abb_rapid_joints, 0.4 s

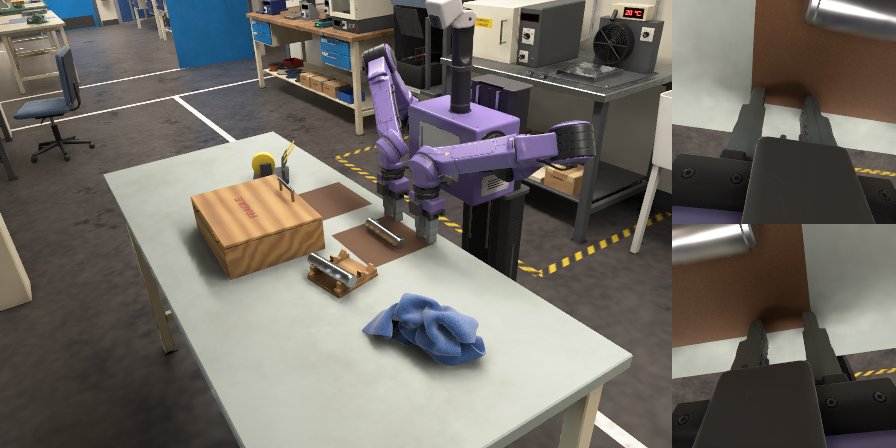R joints 149 -11 54 100 -6 -64 81, 361 91 893, 0 0 -100, 3 -100 0, 35. L joints 162 60 27 136 -40 -88 82, 356 242 893, 1 0 -100, 3 -100 0, 35. Torso joints 625. Base. Camera 1118 1264 1644, -38 -79 -48, -88 47 -8
T_ROB_R: MoveAbsJ [148.7,-10.7,53.6,99.7,-6.0,-64.4,81.3], vmax, fine, tool0;
T_ROB_R: g_MoveTo 35.0;
T_ROB_L: MoveAbsJ [161.9,60.5,27.2,136.1,-40.1,-88.4,81.9], vmax, fine, tool0;
T_ROB_L: g_MoveTo 34.9;
Set_torso [624.5];
Set_base [0.0,0.0,0.0];

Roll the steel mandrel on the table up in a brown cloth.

T_ROB_R: MoveAbsJ [148.3,-11.5,53.6,99.0,-5.9,-64.4,81.5], vmax, fine, tool0;
T_ROB_R: g_MoveTo 27.3;
T_ROB_L: MoveAbsJ [160.6,59.4,27.8,135.7,-40.0,-87.4,81.7], vmax, fine, tool0;
T_ROB_L: g_MoveTo 27.8;
Set_base [0.1,0.0,0.0];
